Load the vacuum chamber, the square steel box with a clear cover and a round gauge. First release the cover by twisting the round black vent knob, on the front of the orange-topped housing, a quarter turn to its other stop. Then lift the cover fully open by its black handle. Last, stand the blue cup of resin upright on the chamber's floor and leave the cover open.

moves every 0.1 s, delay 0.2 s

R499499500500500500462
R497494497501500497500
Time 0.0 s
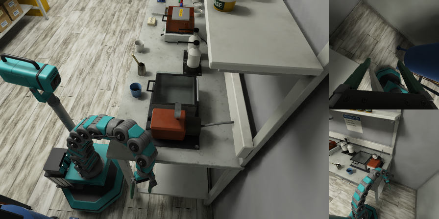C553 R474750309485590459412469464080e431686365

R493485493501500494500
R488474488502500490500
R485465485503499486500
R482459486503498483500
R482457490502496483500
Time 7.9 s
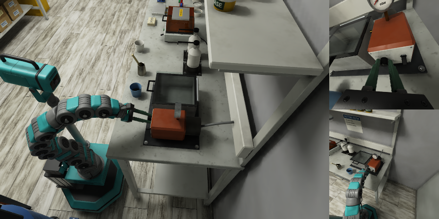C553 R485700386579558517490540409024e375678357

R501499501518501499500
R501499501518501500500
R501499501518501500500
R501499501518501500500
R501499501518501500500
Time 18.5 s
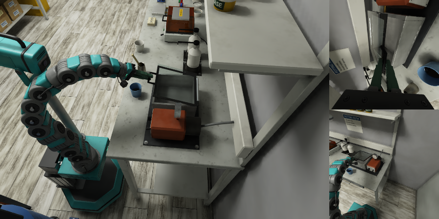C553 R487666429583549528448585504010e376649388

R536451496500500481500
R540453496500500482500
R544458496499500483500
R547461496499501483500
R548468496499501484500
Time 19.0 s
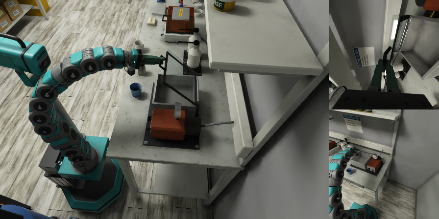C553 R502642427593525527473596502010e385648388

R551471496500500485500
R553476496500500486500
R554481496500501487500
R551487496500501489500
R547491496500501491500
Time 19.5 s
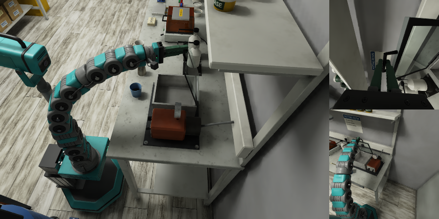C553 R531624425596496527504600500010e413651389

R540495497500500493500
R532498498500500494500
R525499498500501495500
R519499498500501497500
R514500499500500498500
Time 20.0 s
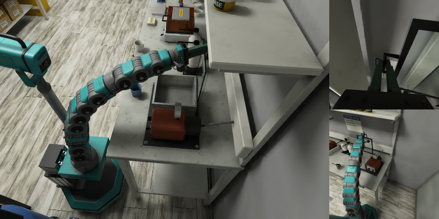C553 R553621423595484527517598498010e434657389

R512500499500500498500
R511500499
R510500499
hold
R504499500
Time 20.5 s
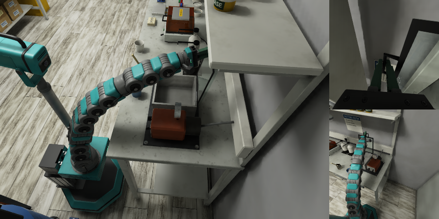C553 R560622422595481527520598498010e440660389

hold
hold
R500499499
hold
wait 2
R499499499
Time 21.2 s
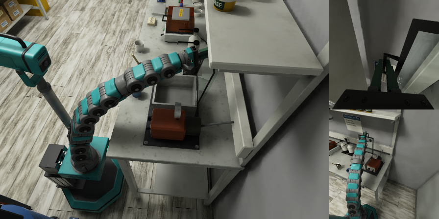C553 R560622422594481527520598498010e440660389

hold
hold
hold
R499499499500500500509
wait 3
R496498498
R489500495
R478502492
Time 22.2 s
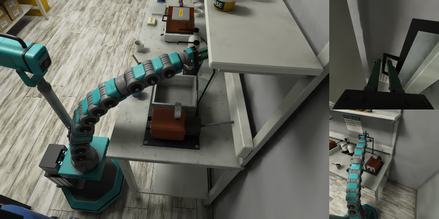C553 R561622422594481527520598498019e440660389

R464504489501500501500
R455509488502500504540
R453515490505500509540
R457521495507500514540
R463525499508500517540
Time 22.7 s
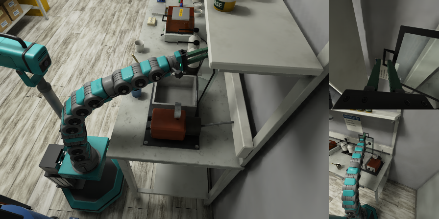C553 R544626418595483526518598501019e417654384

R467523500508500518540
R470524501508500519540
R469524501508501518540
R469525502508501518500
R469524502509500518500
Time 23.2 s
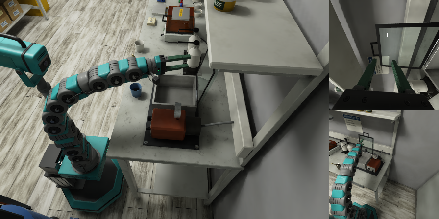C553 R524639418597506524489598517054e398651387

R468522502509500518500
R468523502508501518500
R468524502508501518500
R469524503509500518500
R468523503509500518500
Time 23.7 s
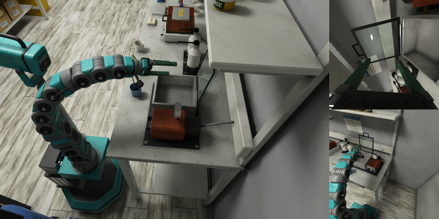C553 R507652420591531526461586534080e386649386

R468523503508500518500e489497498
R467522503508500518500
R468522504508500518500
R468523504508500518500
R468523504509500518500
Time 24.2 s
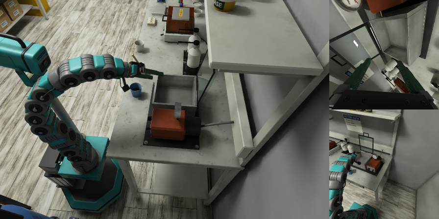C553 R489665423578553532438563547080e378648384

R468522505509500518500
R468521505508500518500
R467520505508500518500
R467520505509500518500
R468519506509500517500
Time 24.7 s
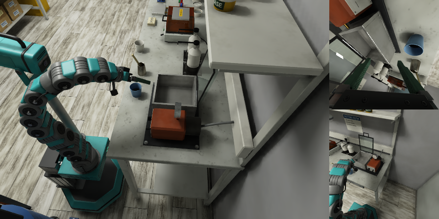C553 R472678426560568542424532556080e374648379

R471518505508500516500
R477515503506500513500
R485510502504500509500
R493504501
R499500500500500502500
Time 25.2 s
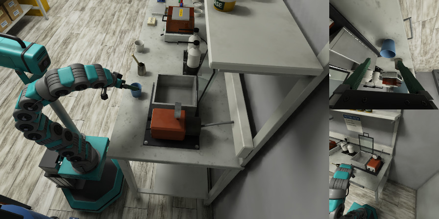C553 R456687429541575552420503560080e371650374

R501499499
hold
hold
hold
hold
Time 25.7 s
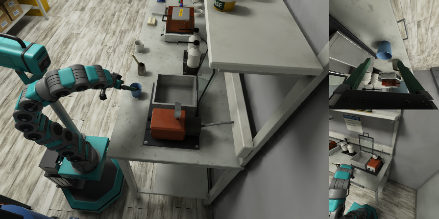C553 R455688429539575553420500560080e372649374

R500500498
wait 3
R504508504
R507517509500499500500
R509521511
R510522512
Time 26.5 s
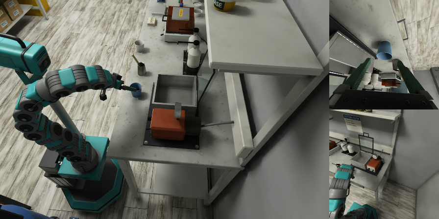C553 R456691431539575553420500559080e373650375

R510521513
R510519513
R508516511
R508514509
R504508505
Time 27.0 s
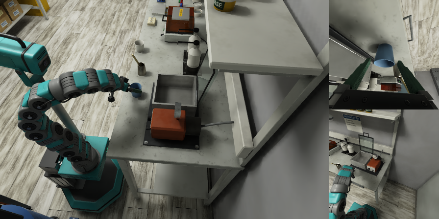C553 R461701437538576553419500559080e378652378

hold
hold
R500499499501500500495
hold
R500500499500500500500
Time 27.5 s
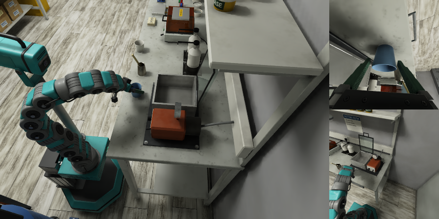C553 R463705440539575553419500559080e380653380

hold
hold
R501499499500500500495
hold
R500500499500500500495
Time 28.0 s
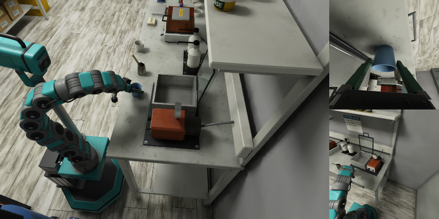C553 R463705440539575553419500559071e380653380

hold
R500500499500500500495
hold
R500500499500500500495
hold
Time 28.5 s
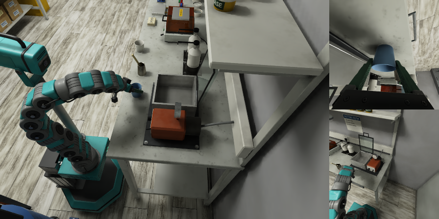C553 R463705440539575553419500559065e380653380

R500500499500500500504
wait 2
R504488500e503497505
R507475500e507494507
R509463500e511490505
R511452499501500500500e516488503
R511449499
R509451500
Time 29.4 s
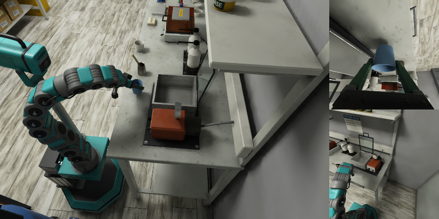C553 R466693440539576552419500559065e384649383

R506461500
R504473499
R502485499
hold
hold
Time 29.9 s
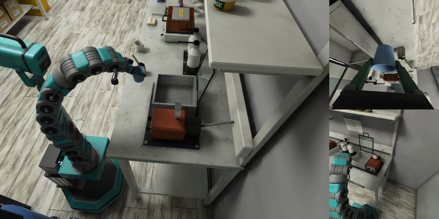C553 R469673440539576553419500559065e392645383

hold
hold
hold
R509498496500504500500
R520497493500509500500
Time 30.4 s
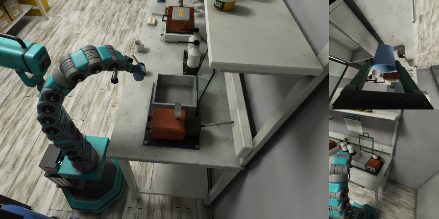C553 R470672440539576553419500559065e392645383

R531496490500513500500
R538495488501516499500
R543496487501518499500
R545499486500518499500
R548501486500518499500
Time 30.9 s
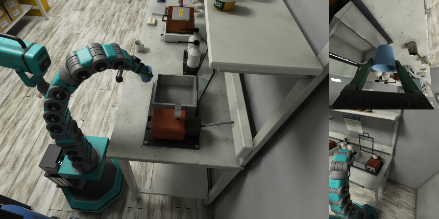C553 R484670435549576544434499575065e402646388

R548502486501519499500
R549509486501518499500
R544518488500516499500
R529531492500511499500
R514542495500506499500
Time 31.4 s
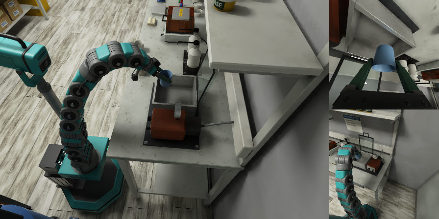C553 R510673428560576525462500593065e420651394

R502543497500503499500
R499539497e484508512
R497528498
R498519498
R498512500
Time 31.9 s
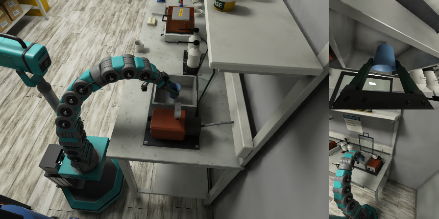C553 R517695426563575520470500595065e414655400

R498509499
R498505499
hold
hold
R499500499500500500515
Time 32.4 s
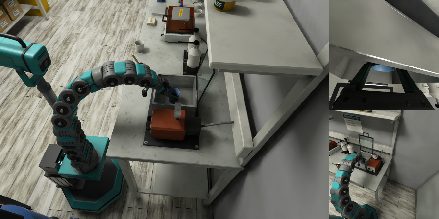C553 R516700426563575520470500595065e413656400

hold
hold
hold
hold
hold
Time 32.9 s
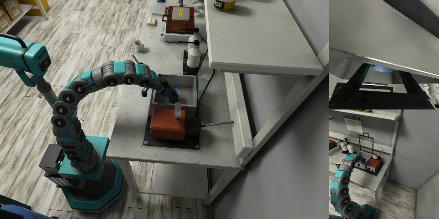C553 R516701426563575520470500595080e413656401

R499498499
R495489498
R489478496
R481466494
R475457492
R469457489501500499500
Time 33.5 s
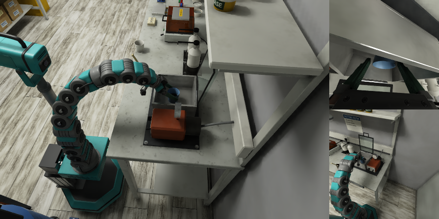C553 R513695425563575520470500595080e409653399

R465460487501500498500
R461464486501500498500
R462467486501500497500
R468475488501500498500
R477483492500500499500
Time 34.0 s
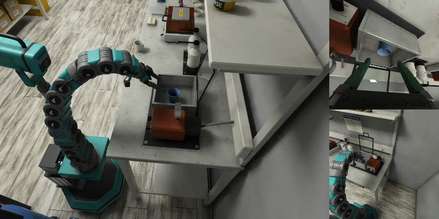C553 R497675420565573521470500595080e397648394

R488490495
hold
hold
hold
hold
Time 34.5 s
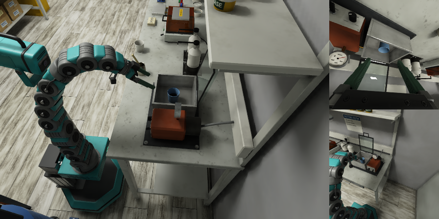C553 R486666417567571521470500595080e387646392

hold
hold
hold
hold
hold
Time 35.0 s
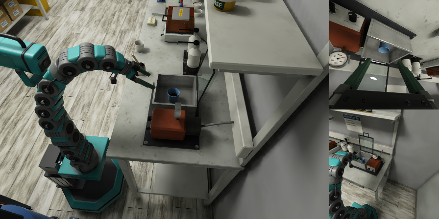C553 R487667417567571521470500595080e388646392

hold
hold
hold
hold
hold
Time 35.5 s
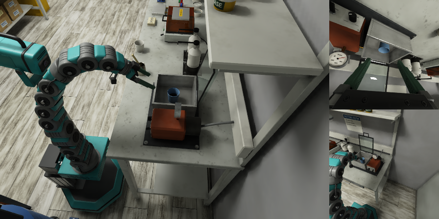C553 R487667417567571521470500595080e388646392

done
